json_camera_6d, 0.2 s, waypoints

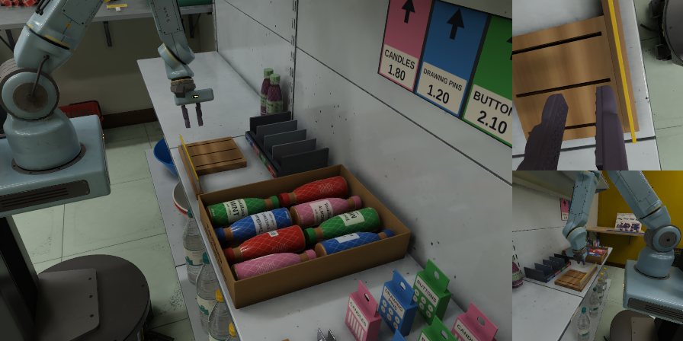R -186 -133 1143, 16 98 16, -95 19 -26, 24. Camera 641, -1 -84 -54
{"arm": {"position": [-0.186, -0.133, 1.143], "rotation": [0.280, 0.107, -0.954, -0.947, 0.192, -0.256], "gripper": 0.024}}

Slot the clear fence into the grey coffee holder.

{"arm": {"position": [-0.195, -0.111, 1.145], "rotation": [0.278, 0.107, -0.954, -0.948, 0.191, -0.255], "gripper": 0.023}}
